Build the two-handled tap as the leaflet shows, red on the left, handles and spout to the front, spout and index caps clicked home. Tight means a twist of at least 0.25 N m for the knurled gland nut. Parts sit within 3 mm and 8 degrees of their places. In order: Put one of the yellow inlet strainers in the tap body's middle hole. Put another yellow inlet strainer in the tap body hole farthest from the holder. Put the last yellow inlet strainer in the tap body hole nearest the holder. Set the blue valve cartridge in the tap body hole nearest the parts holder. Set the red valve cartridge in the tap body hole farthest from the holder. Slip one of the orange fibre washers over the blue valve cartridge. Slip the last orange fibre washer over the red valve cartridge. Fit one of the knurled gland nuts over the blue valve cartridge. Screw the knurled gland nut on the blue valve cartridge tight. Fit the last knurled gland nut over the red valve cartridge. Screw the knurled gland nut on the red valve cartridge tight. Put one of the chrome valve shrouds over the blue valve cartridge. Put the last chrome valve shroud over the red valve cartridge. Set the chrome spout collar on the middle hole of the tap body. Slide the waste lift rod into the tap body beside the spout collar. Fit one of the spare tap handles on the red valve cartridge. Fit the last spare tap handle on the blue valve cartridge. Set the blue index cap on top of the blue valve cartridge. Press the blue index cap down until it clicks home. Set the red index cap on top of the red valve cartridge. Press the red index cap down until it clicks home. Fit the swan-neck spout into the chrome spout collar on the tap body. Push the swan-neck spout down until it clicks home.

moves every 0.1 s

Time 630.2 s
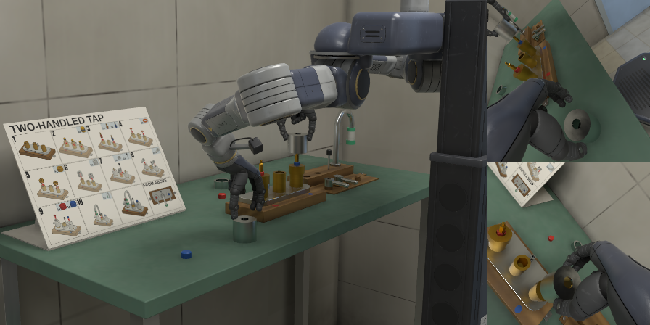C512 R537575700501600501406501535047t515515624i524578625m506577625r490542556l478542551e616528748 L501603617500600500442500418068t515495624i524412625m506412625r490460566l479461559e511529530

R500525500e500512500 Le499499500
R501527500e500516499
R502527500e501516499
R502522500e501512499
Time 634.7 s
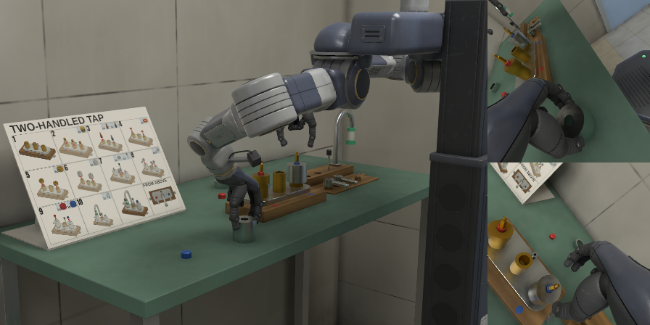C512 R537579700501600502406500535059t515510625i524584626m506584626r490541566l479539559e616529748 L501610617500600499442500418048t515486624i524423625m506423625r490460562l479460555e509534531

Lr500500497l500500498e511529497
Le513533498
Lr500499497l500500498e513532500
Le512531502
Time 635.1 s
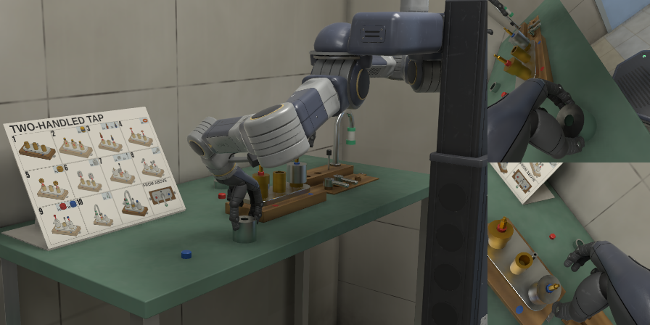C512 R537579700501600502406500535059t515510625i524584626m506584626r490541566l479539559e616529748 L501610617500600500442500418048t515486624i524423625m507423625r490460559l479460553e515547530

R502500504t500506500i500494500m500494500 L501496500e510526503
R508502515500501500500t500512500i500488500m500488500 L501485501r500499498l500499499e503510502
R515504528500502500500i500488500m500488500 L502475507500496500500e496495500
R520507539500503501500t500511500i500493500 L506469519500489500500
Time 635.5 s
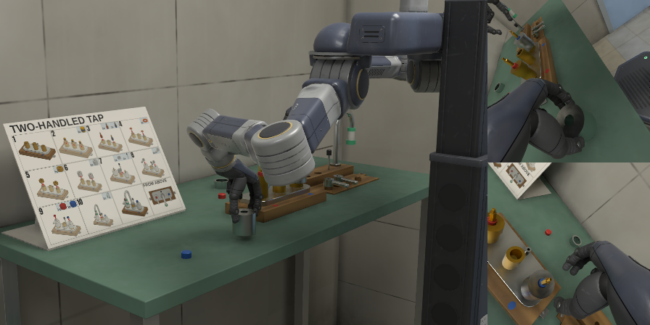C512 R540580707501600502407501536039t515519625i524573626m506574626r490541566l479539559e625530748 L501604618500600500444500417048t515486624i524423625m507423625r490458557l479459551e517553530

R523508546500504501500t500503500i500495500m500494500 L509467530500483500500
R525508549500504500500t500503500e555505486 L509468536500480501500r499499499l500499500
R524509549499504500500t500503499i500496499m500497499r500500499e548502483 L508469538500479500500
R523509548500504500500t500501500i500499500r500499500e540504482 L508469538500479500500
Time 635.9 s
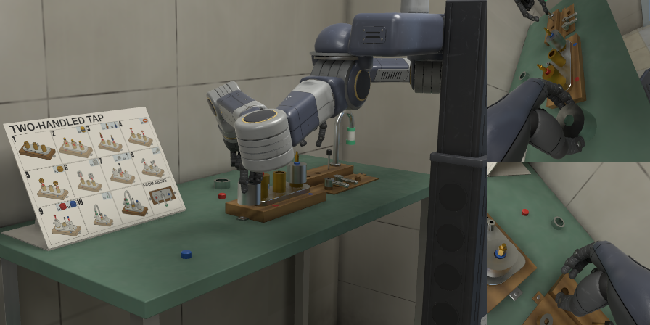C512 R550584728501600501409500542029t515524625i524568625m506569626r490541566l479539559e649533742 L504590633500600499470499405048t515486624i524423625m507423625r490458556l478458551e507547535

R524508548500503500500t500501500e534504482 L508470537500478500500
R524509548500503501500e529502483 L509471537501477500500
R524508548500504501500 L510471538501477500500
R524507547500504500500 L509471539501477499500
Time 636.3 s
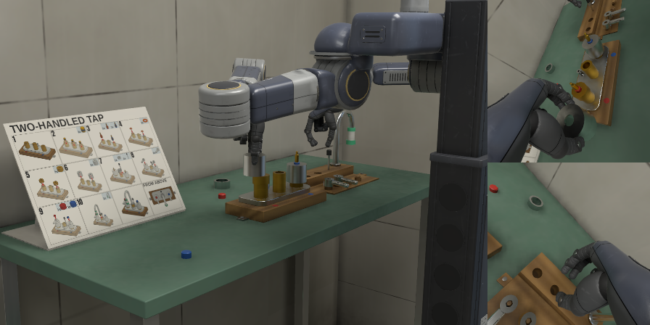C512 R560588750500600500412500547028t515525625i524568626m506568625r490540566l479539559e662534734 L507577650499600499503499400048t515486624i524423625m507423625r489457556l478458551e489535549

R522508544500504500500 L509474540500477499500
R518506536 L509479540500476500500e470473570
R512504525501502500500 L509488536501478500500e480479564
R506501511 L506504522501487499500e491491539
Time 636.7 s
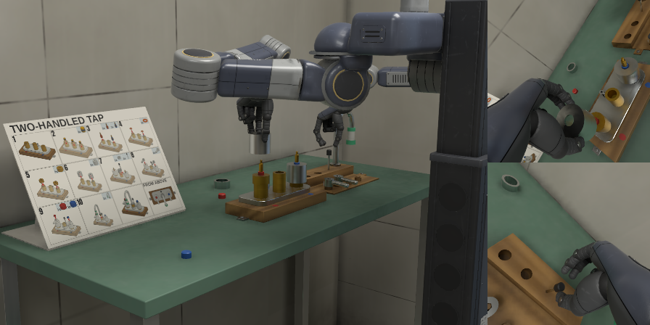C512 R568591767500600500414500551028t515525625i524568626m506568625r490540566l479539559e666537731 L511568668500600499536499407048t515486624i524423625m507423625r489457556l478458551e477523578

L503515508501494500500
R500498497500500500500 L501511500501498500500
L501503497
hold
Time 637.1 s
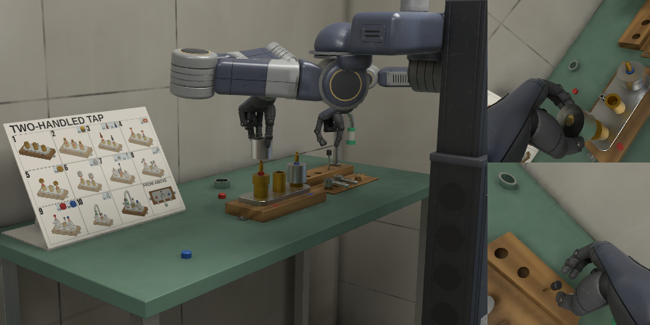C512 R568591767500600500414500551028t515525625i524568626m506568625r490540566l479539559e666537731 L512572670500600500541500409048t515486624i524423625m507423625r489457556l478458551e476524582

Lt503477496
hold
hold
R500499498 L499500498
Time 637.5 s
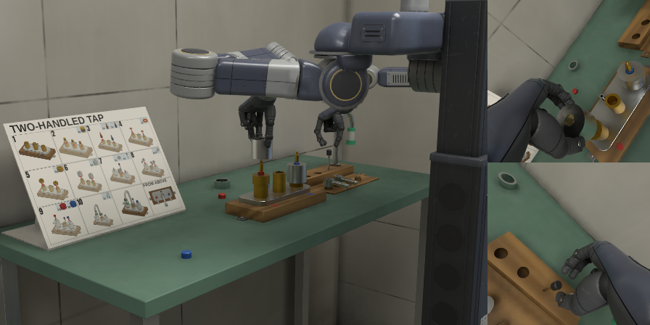C512 R568591767500600500414500551028t515525625i524568626m506568625r490540566l479539559e666537731 L512572670500600500541500409048t516486624i524423625m507423625r489457556l478458551e476524582

hold
hold
R500499499
hold
hold
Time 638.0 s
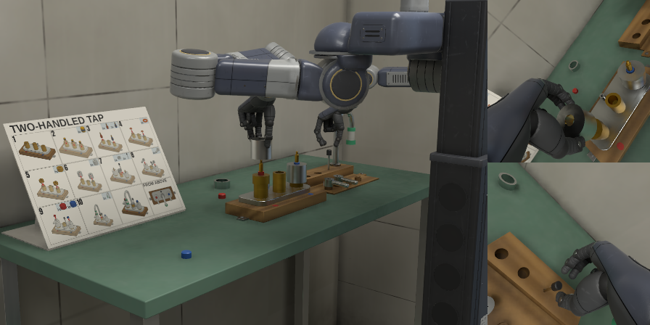C512 R568591767500600500414500551028t515525625i524568626m506568625r490540566l479539559e666537731 L511573670501600500541500409048t516486624i524423625m507423625r489457556l478458551e476524582

L500504500
L500511501
L500518500
L500524499
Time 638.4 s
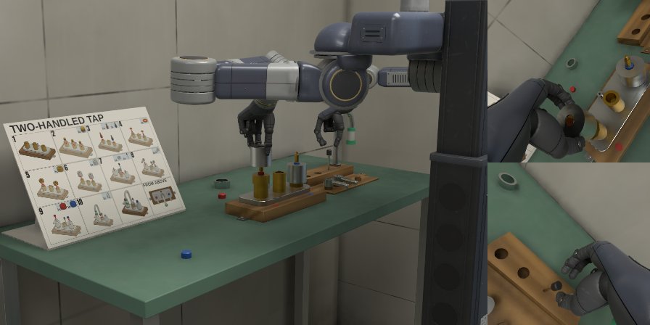C512 R568591767500600500414500551028t515525625i524568626m506568625r490540566l479539559e666537731 L511579671501600500541500409048t516486624i524423625m507423625r489457556l478458551e476527582

Re499499501 L500527499e500513502
L501527499
L501523499
L500518499
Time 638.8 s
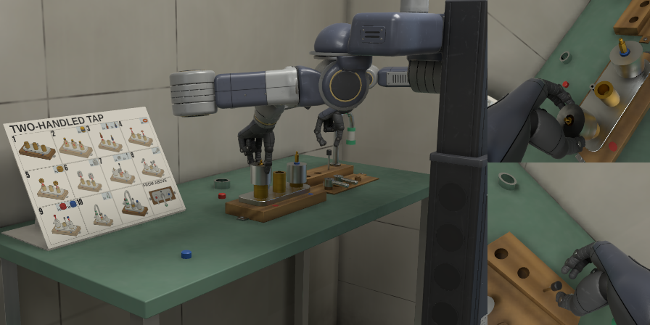C512 R568591767500600500414500551028t515525625i524568626m506568625r490540566l479539559e666537731 L511590671501600500541500409048t516486624i524423625m507423625r489457556l478458551e476534582

L500512498
L501508498
L501506499
L500505499t500479496i498510498m500510497
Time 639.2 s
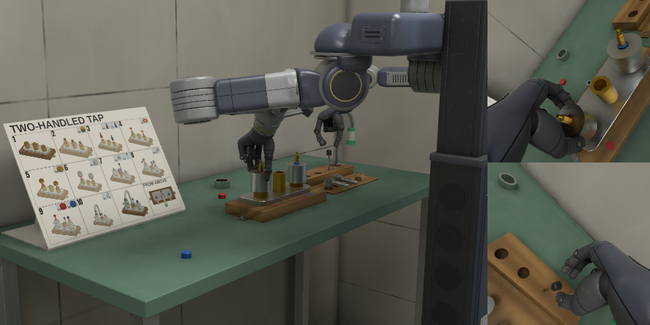C512 R568591767500600500414500551028t515525625i524568626m506568625r490540566l479539559e666537731 L511594671500600500541500409048t516486624i524423625m507423625r489457556l478458551e476537582

L500504499t500490499i499505499m500505499
Lt500501500i500499500m500499500
Lt501502500i501498500m500498500
Lt501503500i500497500m500497500
L501499499t500503500i500496500m500496500
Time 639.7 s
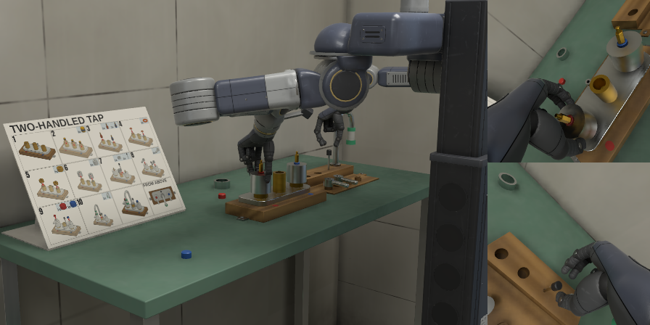C512 R568591767500600500414500551028t515525625i524568626m506568625r490540566l479539559e666537731 L511595671500600500541500409054t516489624i524421625m507420625r489457556l478458551e476538582

Lt500503500i500495500m500495500r500502502l500501501
Lt499501500r500502506l500500503
Li500498500r500500505l500501504
Lt499499500r500500503l501503504
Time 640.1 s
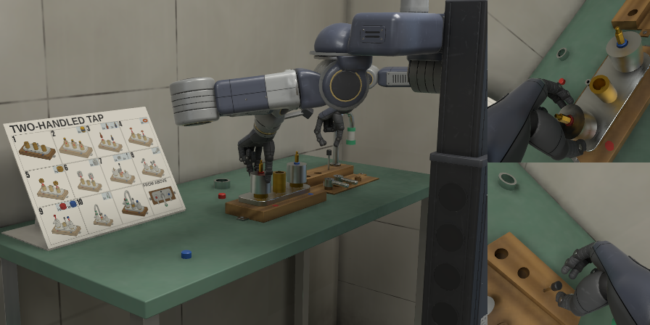C512 R568591767500600500414500551028t515525625i524568626m506568625r490540566l479539559e666537731 L511595671500600500541500409060t516491624i524416625m507416625r490459560l478459554e476538582

Lr500500502l501502505
Lr500500503
Lr500500502
Lr500500502l501500502
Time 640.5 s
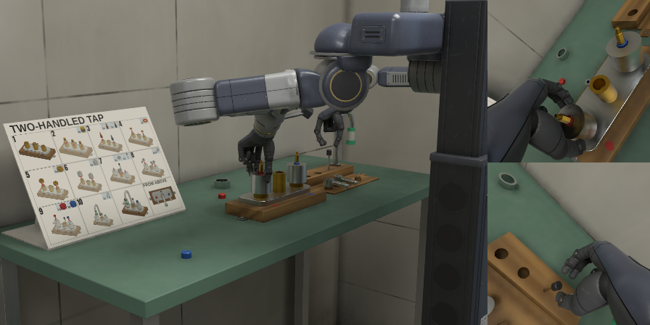C512 R568591767500600500414500551028t515525625i524568626m506568625r490540566l479539559e666537731 L511595671500600500541500409059t515490624i524416625m507416625r490459564l478461559e476538582

L500491499r500500502
L500478499e500485502
L500468500r500501501e499476503
L499463502t500502500i500498500m500498500
